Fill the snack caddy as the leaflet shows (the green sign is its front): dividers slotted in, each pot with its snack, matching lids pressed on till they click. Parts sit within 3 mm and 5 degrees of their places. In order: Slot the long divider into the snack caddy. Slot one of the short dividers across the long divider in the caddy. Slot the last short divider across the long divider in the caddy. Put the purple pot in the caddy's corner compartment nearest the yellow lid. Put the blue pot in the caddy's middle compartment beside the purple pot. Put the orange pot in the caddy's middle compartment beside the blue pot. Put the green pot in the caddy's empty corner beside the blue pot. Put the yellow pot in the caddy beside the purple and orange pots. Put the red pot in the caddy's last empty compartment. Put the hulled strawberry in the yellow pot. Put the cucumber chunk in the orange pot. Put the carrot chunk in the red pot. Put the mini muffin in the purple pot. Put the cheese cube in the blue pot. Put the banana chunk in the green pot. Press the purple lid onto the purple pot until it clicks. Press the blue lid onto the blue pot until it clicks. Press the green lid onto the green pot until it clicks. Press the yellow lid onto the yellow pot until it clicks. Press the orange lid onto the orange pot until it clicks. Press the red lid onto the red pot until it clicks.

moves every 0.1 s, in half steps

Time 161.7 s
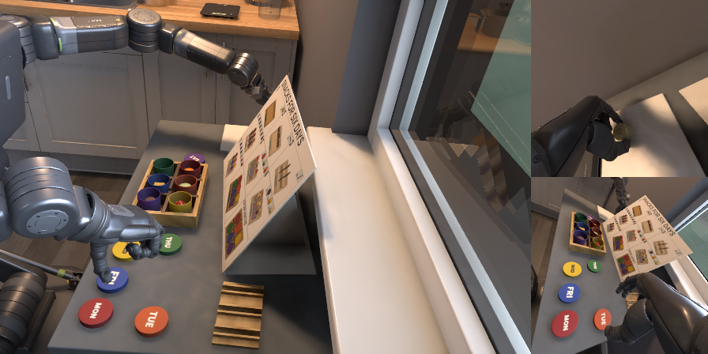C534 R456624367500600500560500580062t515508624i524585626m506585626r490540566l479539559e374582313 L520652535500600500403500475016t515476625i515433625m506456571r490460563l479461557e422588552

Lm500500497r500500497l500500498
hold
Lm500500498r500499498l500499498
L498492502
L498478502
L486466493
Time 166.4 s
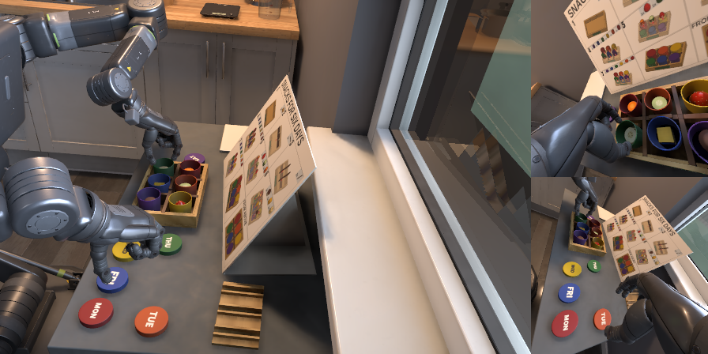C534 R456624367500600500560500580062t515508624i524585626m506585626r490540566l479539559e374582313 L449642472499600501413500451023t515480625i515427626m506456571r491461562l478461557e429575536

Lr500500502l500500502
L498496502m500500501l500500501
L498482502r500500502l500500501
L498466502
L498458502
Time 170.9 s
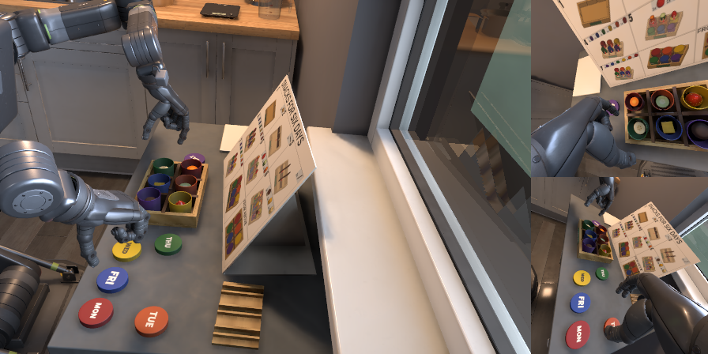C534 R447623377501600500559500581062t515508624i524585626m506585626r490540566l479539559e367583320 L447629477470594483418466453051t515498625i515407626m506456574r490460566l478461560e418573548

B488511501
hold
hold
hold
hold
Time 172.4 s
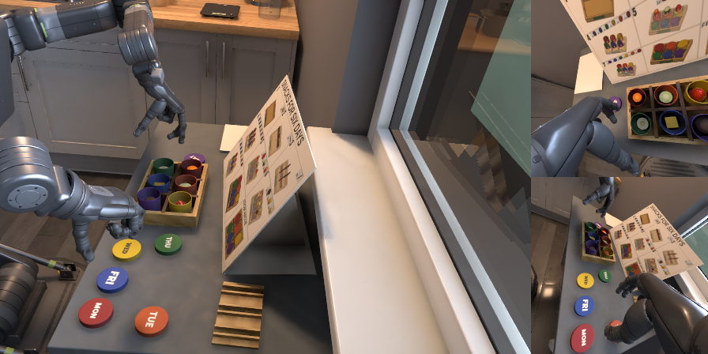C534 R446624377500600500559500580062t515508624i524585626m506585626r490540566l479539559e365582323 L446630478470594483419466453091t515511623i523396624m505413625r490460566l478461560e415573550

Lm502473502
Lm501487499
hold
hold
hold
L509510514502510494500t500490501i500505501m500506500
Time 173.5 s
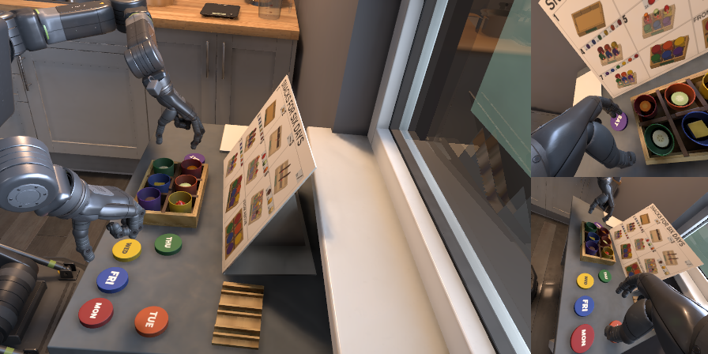C534 R446624377500600500559500580062t515508624i524585626m506585626r490540566l479539559e365582323 L456639488483598494405482476072t515496624i523409626m506408625r490460566l478461560e412578558

L538544544505536476500t500493500i500501500m500503500r500500498l501500499
L536546544505534476500t500499500r501500500l501500500
L532544538503530478500t500502500e476522533
L524538531503522484500r500500501
L513522519503514490500
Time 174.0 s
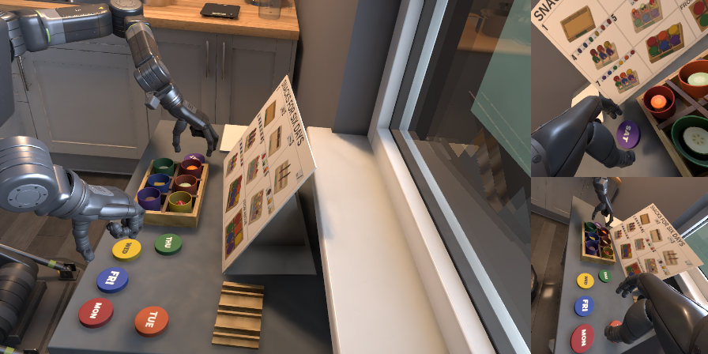C534 R446624377500600500559500580062t515508624i524585626m506585626r490540566l479539559e365583323 L464650497499600500400499500070t515495624i523410626m506410625r490460566l479461560e406584567

L504508508
hold
hold
L498518502498498500500t500497500i500502500m500503500
L500534502t500495500i500504500m500505500
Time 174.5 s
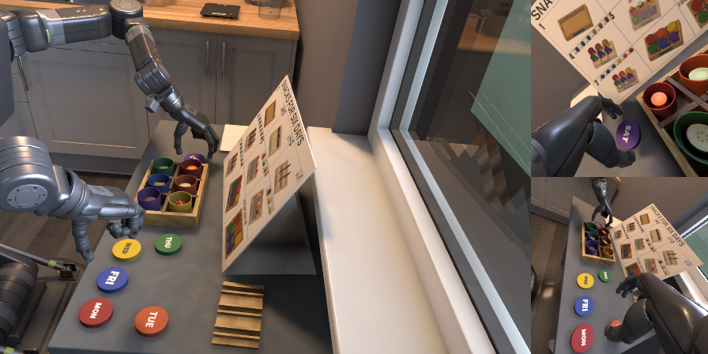C534 R446624377500600500559500580062t515508624i524585626m506585626r490540566l479539559e365583323 L464653497499600500400499501067t515494624i523412625m506412625r490460566l479461560e405585567

L500536502t500495500i501504500m500505500
L500520502t500495500i501504500m500505500
Lt500495500i500505500m500505500
L496504502t500495500i500505500m500505500
Li500505500m500505500
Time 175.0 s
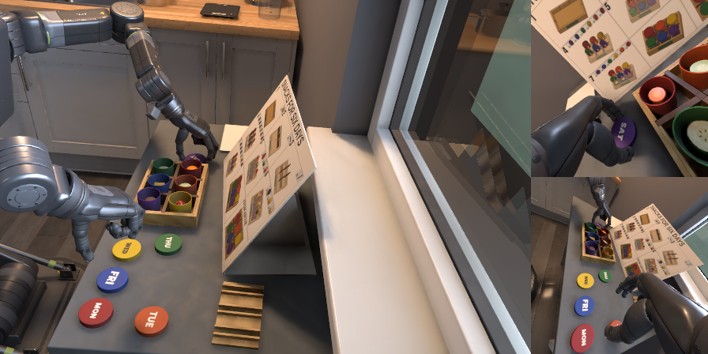C534 R446624377500600500559500580062t515508624i524585626m506585626r490540566l479539559e365583323 L465656497500600500400500501055t515489624i524419625m506419625r490460566l479461560e406588567

Lt500496500i500505500m500505500
Lt499500500i500505500m500505500
Lt499500500i500505500m500499500
Lt500498500i500501500m500501500
Lt500492500i499502500m500502500r500500498l500500499
Lt501489499i499503499m500504499r500500497l500500497
Lt501490499i499504499
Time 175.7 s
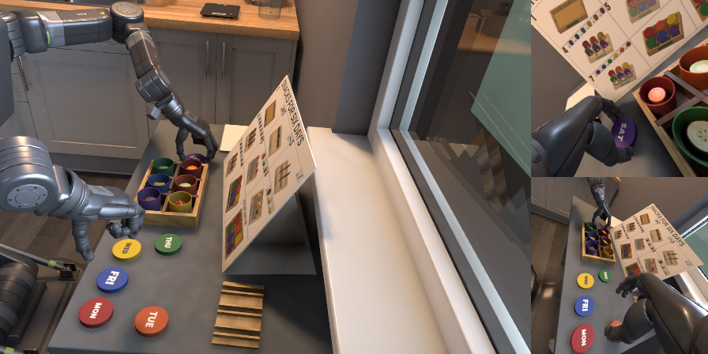C534 R446624377500600500559500580062t515508624i524585626m506585626r490540566l479539559e365583323 L465656497500600499400500501052t515488624i523421625m506421625r490460564l479461558e406588567

Li500505499m500505499r500500497l501500497
L498496502t500492500i500504500m500504500r500500497
L496484502t500493500m500503500r500500497l501499498
L496460500500506502500i500503500r500500497l500500498
L496430496502514504500t500494500r500499498l500499498
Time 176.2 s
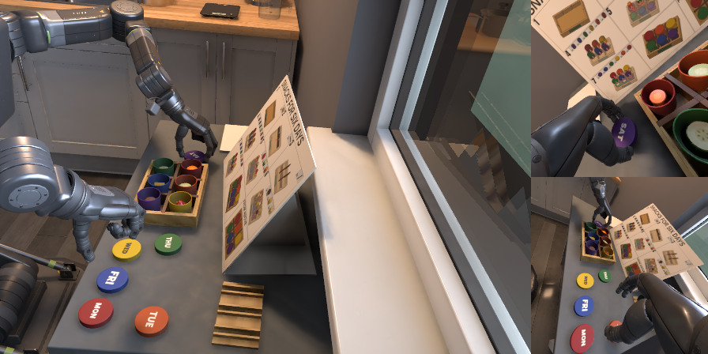C534 R446624377500600500559500580062t515508624i524585626m506585626r490540566l479539559e365583323 L464652497499600500400499503052t515488624i524421625m506421625r490460560l479460554e405587568

L491416474502524506500e502448492
L483418441504532508500r500498500l500499500e517446473
L477438411503538510500t501494500e532456452
L471462392505540512500
L468480384505540512500
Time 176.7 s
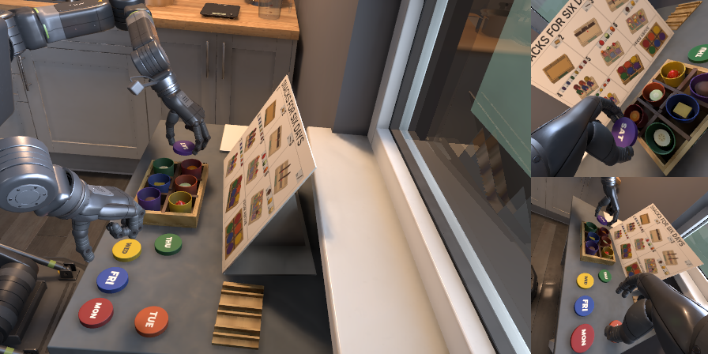C534 R446624377500600500559500580062t515508624i524585626m506585626r490540566l479539559e365582323 L460637479491600505406490531052t515488625i524421625m506421625r490458560l479459554e410576560

L466492382505540512500i499502500m500502500l500500501
L466496382503540512500t500495500e542494414
L466498384503540510500r499500501
L466500386503538510500t500495499
L469502394503534510500
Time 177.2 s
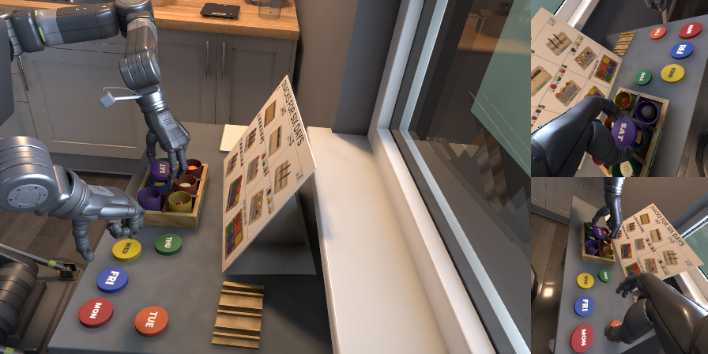C534 R446624377500600500559500580062t515508624i524585626m506585626r490540566l479539559e365582323 L451637450484598513422480560052t515488625i524421625m506421626r490458560l478459555e420575538

L475504411502528508500
L479508433500522506500
L486510459500514504500e508506458
L491506482
hold
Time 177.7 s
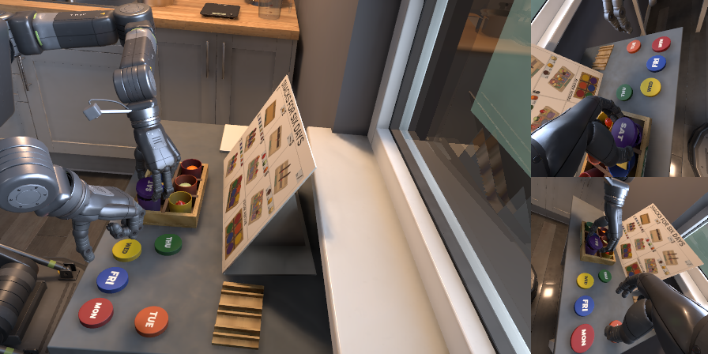C534 R446624377500600500559500580062t515508624i524585626m506585626r490540566l479539559e365583323 L448639438482597517432476569052t515488624i524421625m506421626r490458560l478459555e424577524

hold
hold
Lt500494500i500504500m500504499
L500504502500500498500t500489499i500506499m500506498r500500499l501500499
L500508504t501486499i500507499m500507498r500500498l500500498
L498510504500502498500r500499497
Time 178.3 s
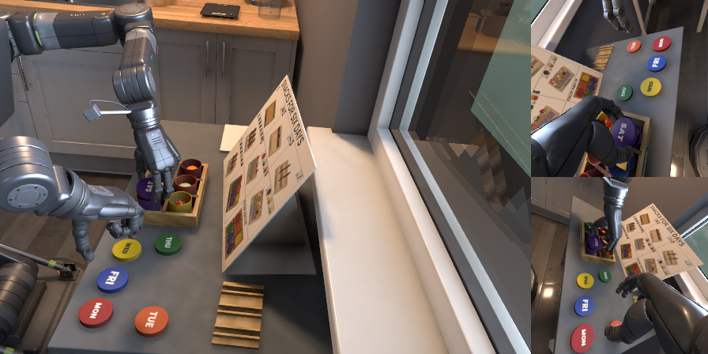C534 R446624377500600500559500580062t515508624i524585626m506585626r490540566l479539559e365583323 L448640438483597517432476569051t515488624i524422625m506422625r490458559l478459554e424578525

L498510504t501485499l500499498
L498510502m500507499r500499498l500499498
L496506504r500499498
L492502506498500498500
L492500510494500494500
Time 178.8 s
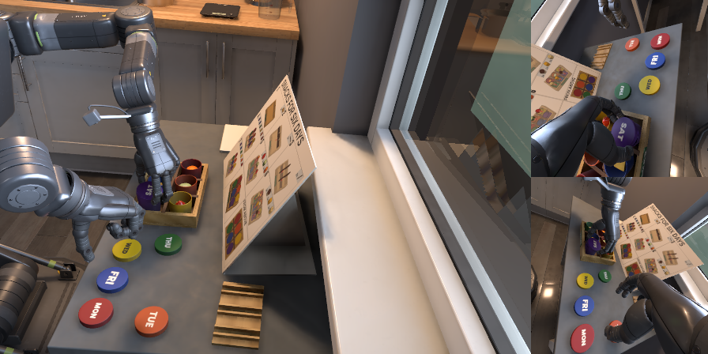C534 R446624377500600500559500580062t515508624i524585626m506585626r490540566l479539559e365583323 L448642438484597516432477570050t515487625i524422625m506422625r490457556l478458551e424579525

L492500510489500487500
L492502510483500483500
L492502508483500483500
L494504508483500483500
L494504508483500485500
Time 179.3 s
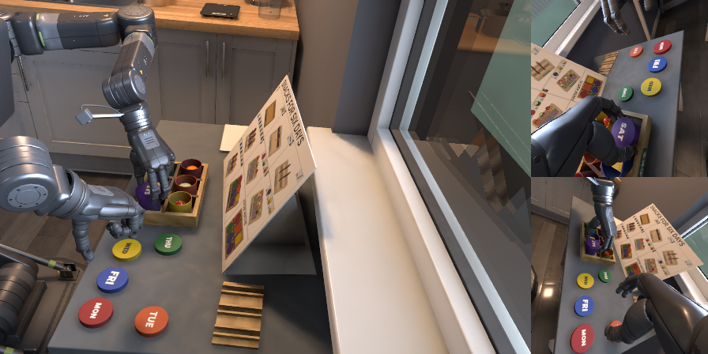C534 R446624377500600500559500580062t515508624i524585626m506585626r490540566l479539559e365583323 L447643440496600505431494572050t515487625i524421625m506422625r490457556l478458551e422581533

L496504504489500489500
L498502502494500496500
L500504500
L500506500
L500506500
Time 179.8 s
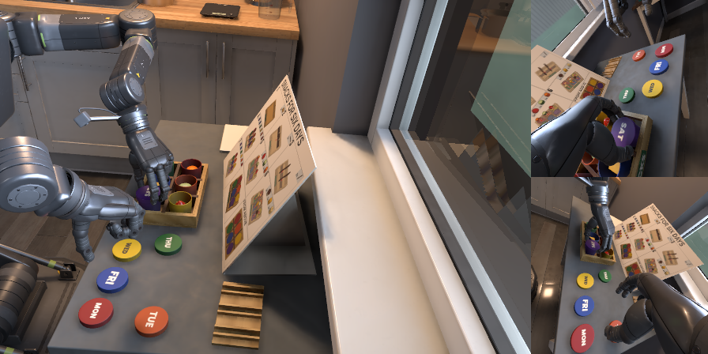C534 R446624377500600500559500580062t515508624i524585626m506585626r490540566l479539559e365583323 L447644439501600499430501572050t515487625i524421625m506422625r490457556l478458551e422584536

L498508500
L498506502
hold
hold
L502502498
L506500496
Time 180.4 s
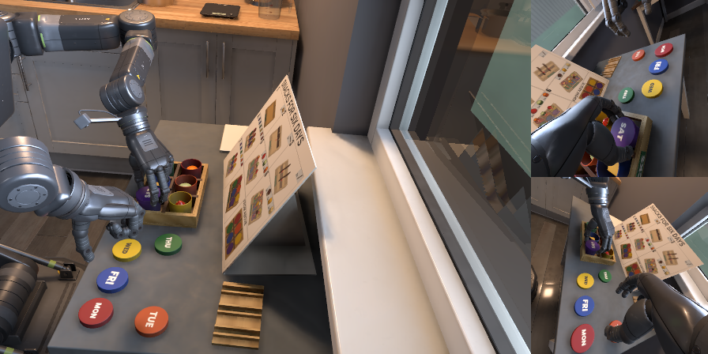C534 R446624377500600500559500580062t515508624i524585626m506585626r490540566l479539559e365583323 L447645439501600499431501572050t515487625i524422625m506422625r490457556l478458551e422585536

L506500496
hold
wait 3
R500496500
R502494498498500500500
R506490496496498498500
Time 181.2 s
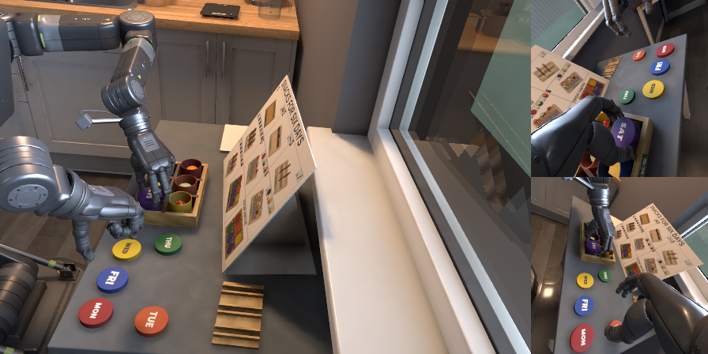C534 R447624377500600500559500580062t515508624i524585626m506585626r490540566l479539559e365582323 L448645438501600499430501572050t515487625i524421625m506422625r490457556l478458551e422585535

R508486494496498498500
R510484491496498498500e510502503 Le500502496
R515480489494498498500e514504505
R517480487e516508503 Le500494496
R517478487494498498500e518508507
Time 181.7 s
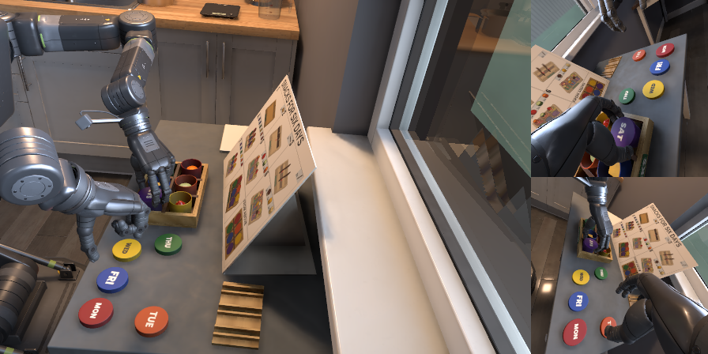C534 R450620374502600496558502581062t515508624i524585626m506585626r490540566l479539559e368583323 L448645438501600499430501572050t515487625i524421625m506422625r490457556l478458551e422584535

R517478487e518510507 Lt502486498i499507499
R517478487496498498500e520514507
R517478485e518512505
R517480483e522516507
R515482483e516518505
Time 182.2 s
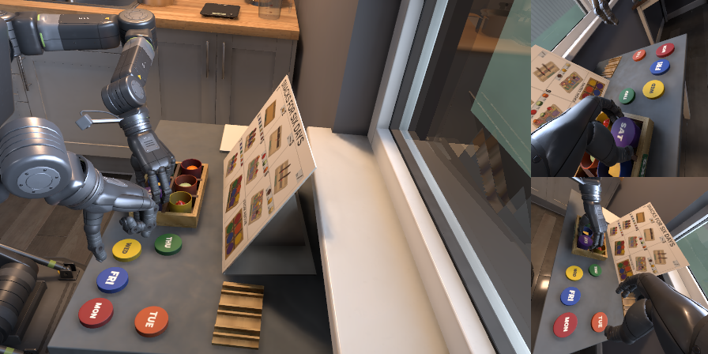C534 R455616370503600494557503582062t515508624i524585626m506585626r490540566l479539559e372586324 L448645438501600499430501572050t515487624i524422625m506422625r490457556l478458551e422584535

R511486481e514524505
R509488478502502502500e512526505
R505490478504502502500e512526505
R503492478504502502500e510526505
R501494478504502502500e508526504
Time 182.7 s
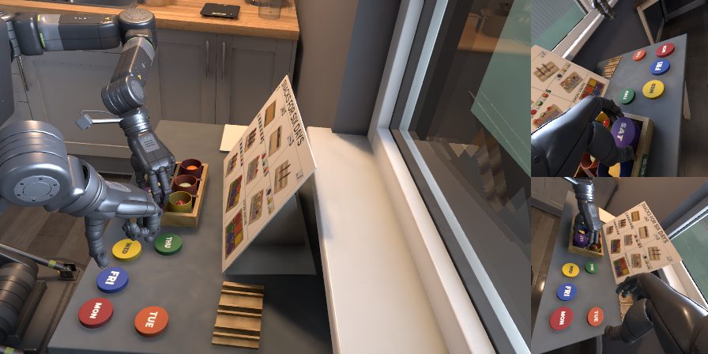C534 R457614365502600496558502582062t515508624i524585626m506585626r490540566l479539559e375591325 L448645438501600499430501572050t516487624i524422625m506422625r490457556l478458551e422584535

R501498478504504502500e506524504
R499500482504504502500e500518502
R497500486e502514502
R497498488502502502500e502512502
R496498492e502510502
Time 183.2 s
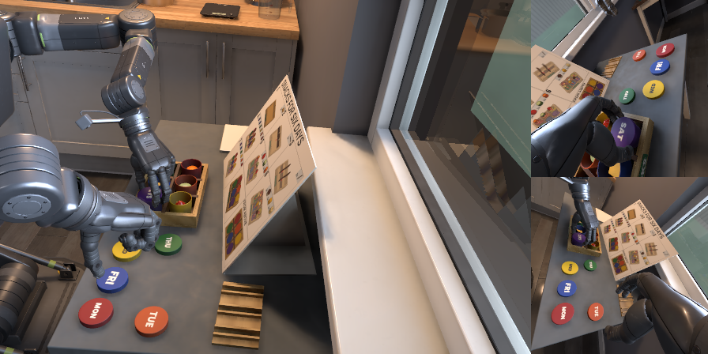C534 R457614360500600499560501580062t515508624i524585626m506585626r490540566l479539559e376596326 L448645438501600499430501572050t516487624i524422625m506422625r490457556l478458551e422584535

R498498496502500500500
hold
hold
hold
R491512514500504500500t500496500i500504500m500504500 Lt500493499i499503500m500503499
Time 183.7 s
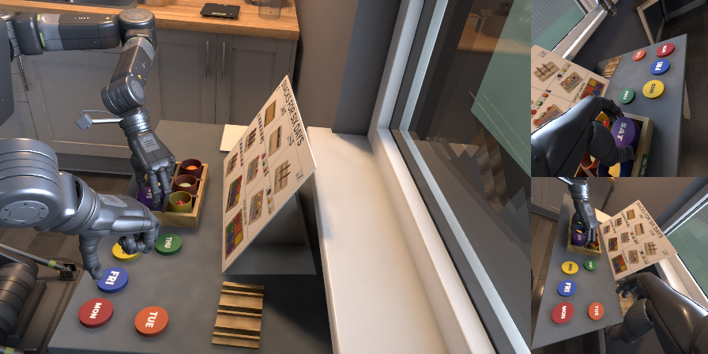C534 R457614359500600500560500580062t515508624i524585626m506585626r490540566l479539559e376596326 L448645438501600499430501572050t516487624i524422625m506422625r490457556l478458551e422584535

R483528527500508500500 L498500500500498500500t499500500i500501500m500501500
R474546539500512500500 Lt500501500i500499500m500499500
R470556549500514500500 Lt500501500i500498500m500498500
R467566556500516500500 Lt501501500i500497500m500497500
R463574562500518500500 L498496502t501502500i500497500m500497500
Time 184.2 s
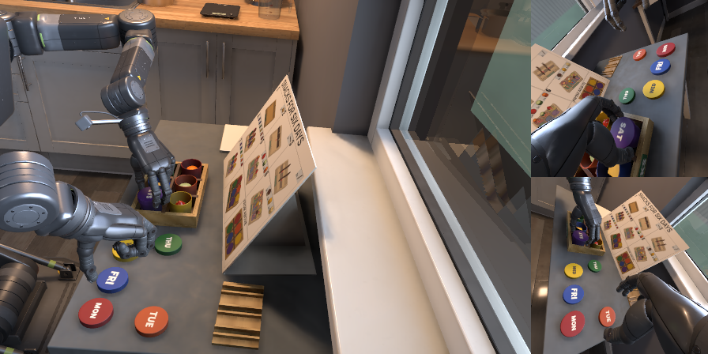C534 R451626369500600500567500574070t515504624i524589626m506589626r490540566l479539559e367594323 L448645438500600499430501571055t515489624i524419625m506420625r490457556l478458551e422584535

R461580566500518500500 L498480502t500505500i500495500m500494500r500502503l501502502
R461580564500518500500 L498462506t500503500r500501503l500501503
R463572558500518498500 L499452524500502498500i500497500r500502506l501502506
R469564553500516498500 L497452550500502500500r500500504
R476552541500512498500 L498458582r500500502l500500503
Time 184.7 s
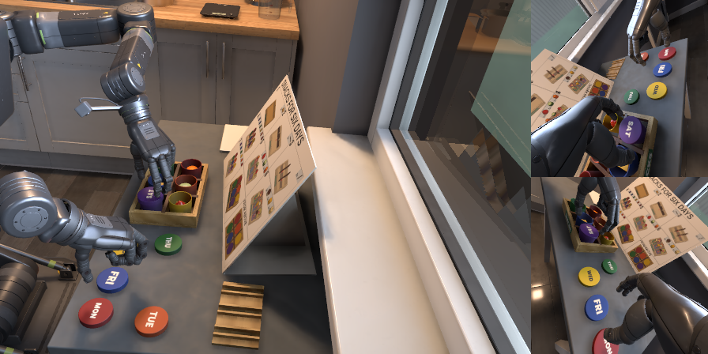C534 R443644383500600500578500563070t515504624i524589626m506589626r490540566l479539559e362592322 L448638442501600499430501572064t516493624i524414625m506414625r490459562l478461557e421580539

R483542529500508500500 L497468604t499500500r500500502l500500502e461484590
R489524515 L498478616r500500502e449486604
L498484618e443492597
L498484616r500500502l501500501e435494597
L496486618
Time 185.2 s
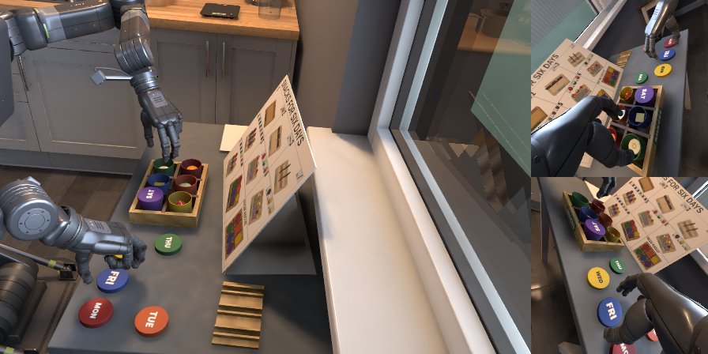C534 R441651387500600500580500560070t515504624i524589626m506589626r490540566l479539559e362594322 L448632469501600499430501572064t515493624i524414625m506414625r490459564l478461559e408577563

L496484618
L498484618502502500500r500501501
L498484618
L498486616e419502560
L498486618500500502500
